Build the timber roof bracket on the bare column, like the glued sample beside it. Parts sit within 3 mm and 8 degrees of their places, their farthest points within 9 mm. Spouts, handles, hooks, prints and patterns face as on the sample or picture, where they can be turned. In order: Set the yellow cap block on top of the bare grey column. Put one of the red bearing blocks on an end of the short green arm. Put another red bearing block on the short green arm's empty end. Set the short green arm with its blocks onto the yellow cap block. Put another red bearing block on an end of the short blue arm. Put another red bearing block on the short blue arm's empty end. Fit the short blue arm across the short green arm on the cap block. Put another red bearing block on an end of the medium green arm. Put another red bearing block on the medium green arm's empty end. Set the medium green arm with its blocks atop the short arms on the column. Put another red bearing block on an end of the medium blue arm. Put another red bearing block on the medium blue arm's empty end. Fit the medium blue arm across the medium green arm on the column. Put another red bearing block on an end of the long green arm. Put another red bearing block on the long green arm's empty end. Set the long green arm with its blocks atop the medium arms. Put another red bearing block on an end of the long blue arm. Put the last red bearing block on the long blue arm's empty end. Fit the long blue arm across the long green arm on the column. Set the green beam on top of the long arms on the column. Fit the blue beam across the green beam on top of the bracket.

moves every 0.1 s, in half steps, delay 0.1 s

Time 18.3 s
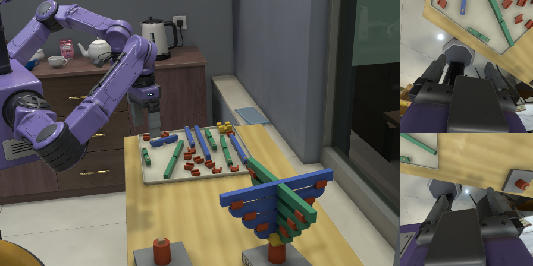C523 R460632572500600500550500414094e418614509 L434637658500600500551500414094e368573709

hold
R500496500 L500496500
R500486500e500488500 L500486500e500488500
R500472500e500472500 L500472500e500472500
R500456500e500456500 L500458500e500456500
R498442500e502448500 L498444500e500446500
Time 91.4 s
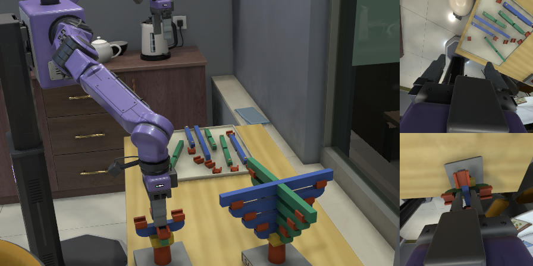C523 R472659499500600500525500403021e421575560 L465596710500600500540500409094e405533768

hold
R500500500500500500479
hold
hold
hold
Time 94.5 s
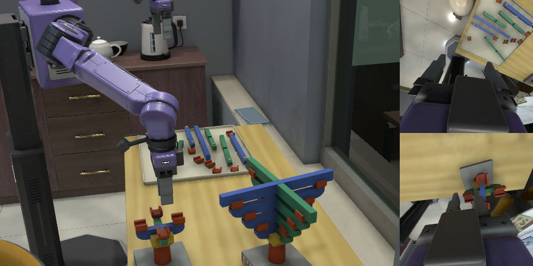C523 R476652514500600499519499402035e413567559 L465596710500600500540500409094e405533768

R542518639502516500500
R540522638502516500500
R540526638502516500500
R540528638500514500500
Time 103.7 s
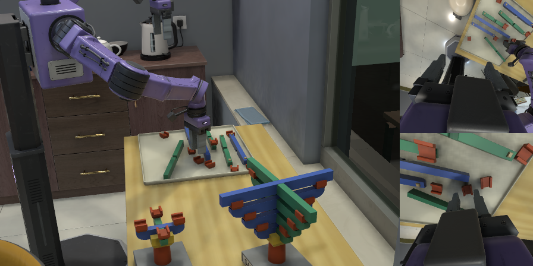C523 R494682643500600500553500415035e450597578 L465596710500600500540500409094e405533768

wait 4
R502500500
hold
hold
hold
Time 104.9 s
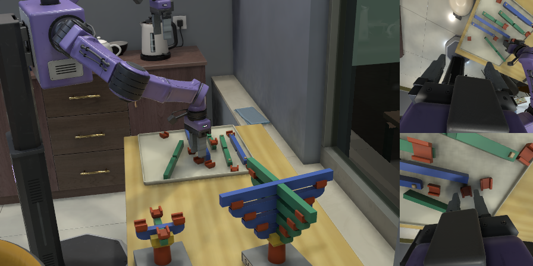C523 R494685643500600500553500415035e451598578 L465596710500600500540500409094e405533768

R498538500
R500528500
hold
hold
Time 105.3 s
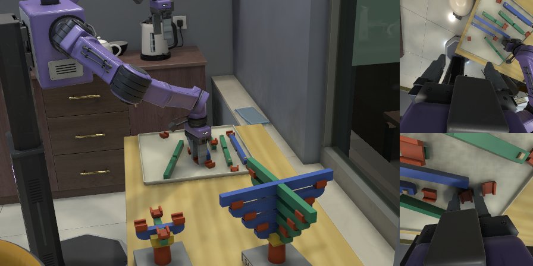C523 R494691643500600500553500415035e451600579 L465596710500600500540500409094e405533768

hold
hold
R498500500500500500465
hold
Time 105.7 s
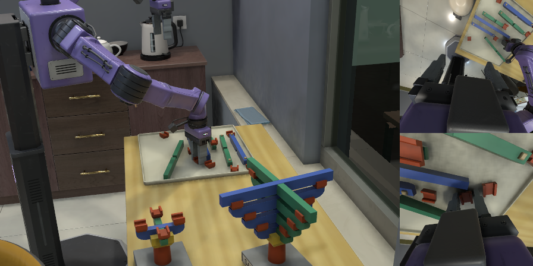C523 R494691643500600500553500415032e451601580 L465596710500600500540500409094e405533768

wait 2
R500498502
R502484502
R501466506500496500500
R502440519500490500500e501488496
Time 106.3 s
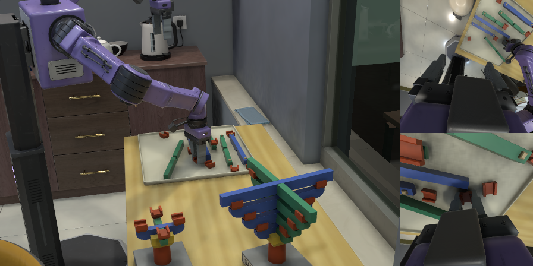C523 R494690643500600500553500415026e451600579 L465596710500600500540500409094e405533768

R503422535500482500500e507490504
R507416556500470500500e519498518
R510422573500460502500e530508534
R512438586500452502500
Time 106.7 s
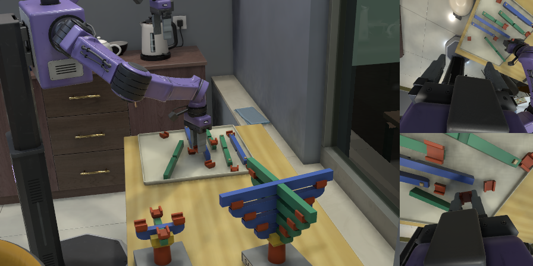C523 R495680647500600501560500420026e452599580 L465596710500600500540500409094e405533768

R512454592500450500500
R512468594500450500500
R512478594500450498500
R512486592500450500500e537530572
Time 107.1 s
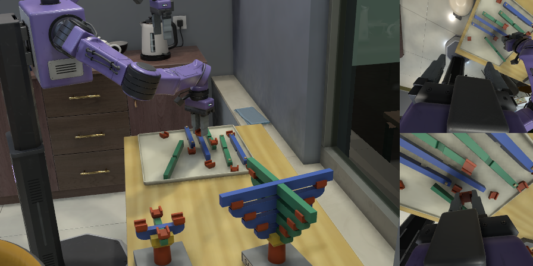C523 R497672661500600500579500438026e458601588 L465596710500600500540500409094e405532768

R512492592500450498500
R512498592500448498500
R512502594500448498500
R512508594500450500500e524526586
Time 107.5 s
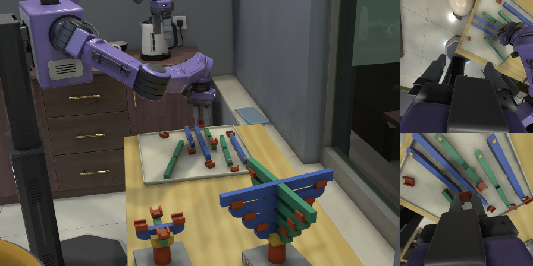C523 R499670676500600500593500462026e464606600 L465596710500600500540500409094e405533768

R512512594500450500500e519526589
R510518594500450500500e513526590
R511522590500450498500e509522589
R510526582502456498500e504520580
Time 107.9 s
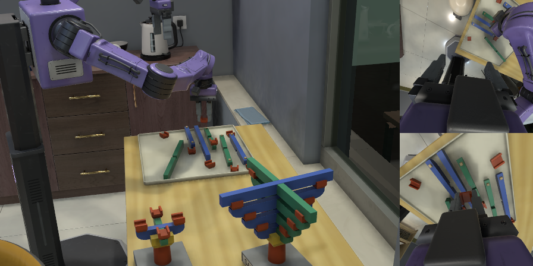C523 R501672691499600500599501490026e468610614 L465596710500600500540500409094e405533768

R509530569502464498500
R507530548502474500500
R504526529500484500500
R501518515
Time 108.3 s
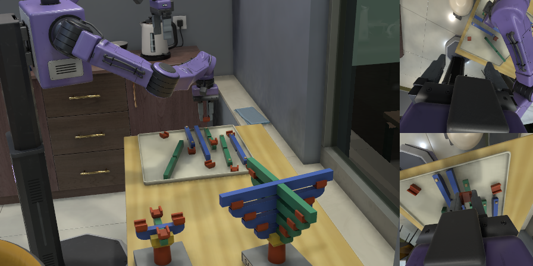C523 R502676702500600500599500511026e468612626 L465596710500600500540500409094e405533768

R499510506500496498500
hold
hold
hold
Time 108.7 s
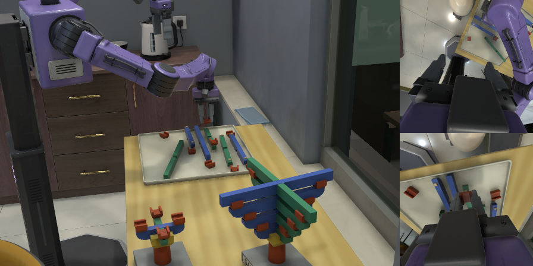C523 R502679704500600500599500515026e468613628 L465596710500600500540500409094e405533768

R498514500
R498528500
R498534500
R500530500
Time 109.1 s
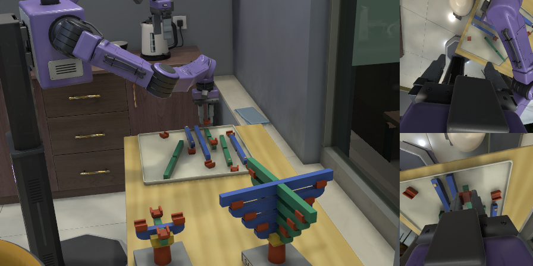C523 R502681704500600500599500515026e468614628 L465596710500600500540500409094e405533768

R500524498e493514505
R500522498
R500520498
R501518496
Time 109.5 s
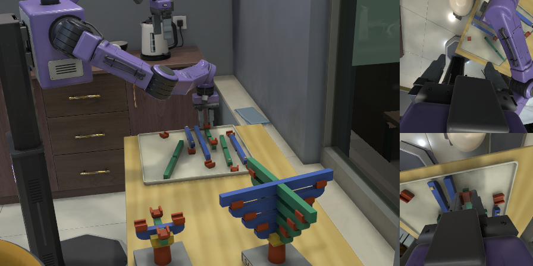C523 R502685704500600500599500515026e467615629 L465596710500600500540500409094e405533768

R501510496
R501502496
R501500496500500502500
hold
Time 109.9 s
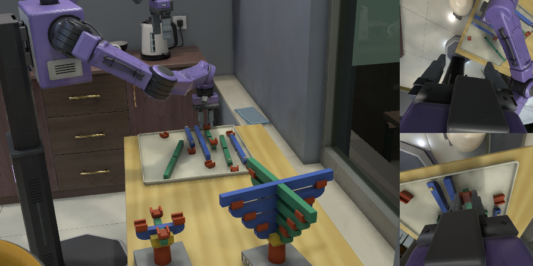C523 R502685704501600500599499515026e467616629 L465596710500600500540500409094e405533768

hold
hold
hold
hold
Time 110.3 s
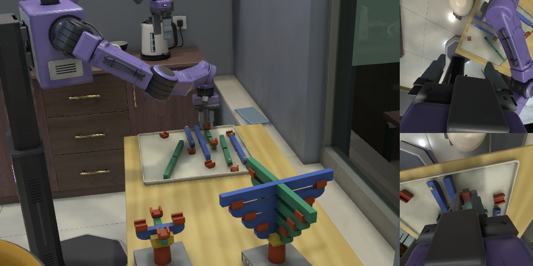C523 R502685703500600500599500515026e467615629 L465596710500600500540500409094e405533768

R500500500500500500510
R500500500500500500508
hold
hold
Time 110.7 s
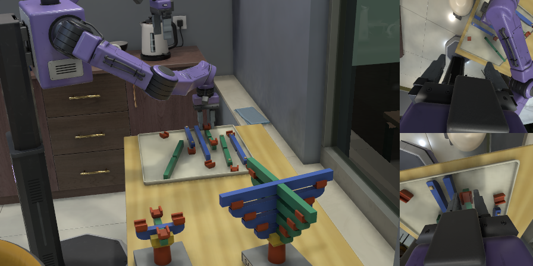C523 R502685703500600500599500515034e467615629 L465596710500600500540500409094e405533768

R500488500
R500468500
R502456478e506486471
R508456440e502484437
R514472411e496488420
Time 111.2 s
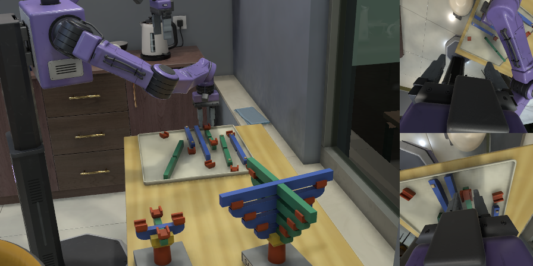C523 R502682703500600500599500515034e468614627 L465596710500600500540500409094e405533768

R515492403e492490419
R512506419e489494435
R509512443e491498455
R505512464
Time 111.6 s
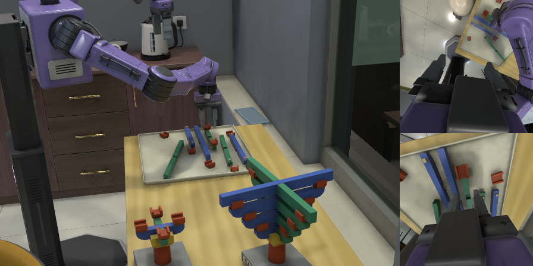C523 R504679689500600500599500515034e467612615 L465596710500600500540500409094e405532768

hold
hold
hold
hold
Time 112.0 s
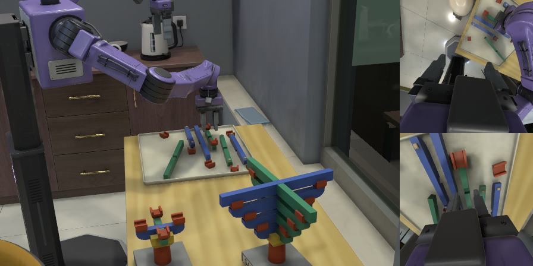C523 R505680685500600500599500515034e466612612 L465596710500600500540500409094e405533768

hold
R500514500500502500489
R500528500
R500538500
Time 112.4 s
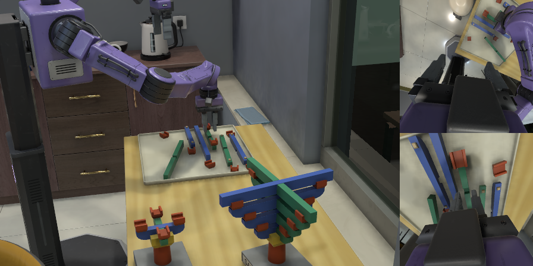C523 R505681685500600500599500515023e466612612 L465596710500600500540500409094e405533768

R500536500
R500536500
R498534500
R498528500e493516507
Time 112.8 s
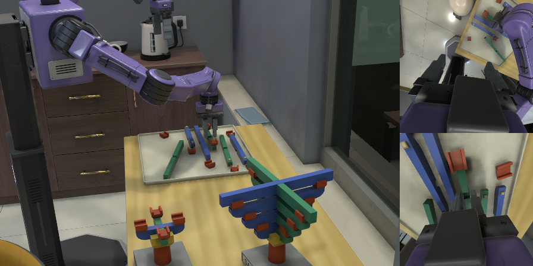C523 R505687685500600500599500515023e465614613 L465596710500600500540500409094e405533768

R500518500
R500510500
hold
hold
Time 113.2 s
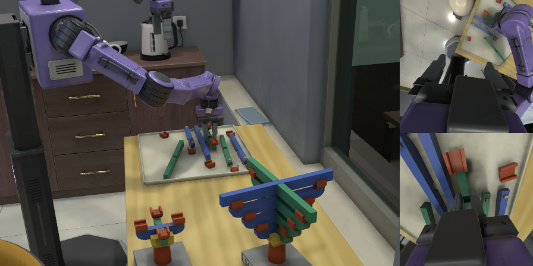C523 R505690685500600500599500514023e464616614 L465596710500600500540500409094e405533768

hold
R500500500500500500477
hold
hold
hold
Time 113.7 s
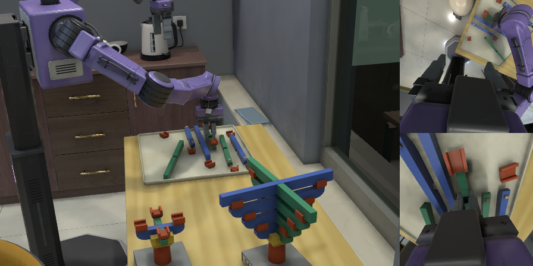C523 R505690685500600500599500514014e464616614 L465596710500600500540500409094e405533768

R500496500
R500484500
R499466496
R496444477
R491430451500498500500e498468440
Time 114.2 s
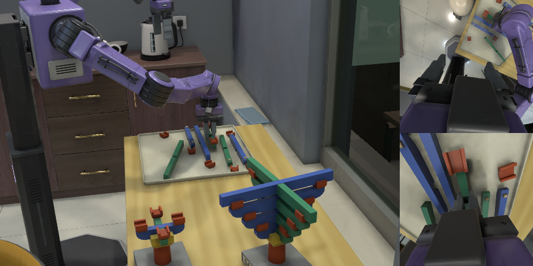C523 R505688685500600500599500514014e465615613 L465596710500600500540500409094e405533768

R485426420e487460412
R481432392e474454393
R476440373e462446382
R474446364500498502500e452440382
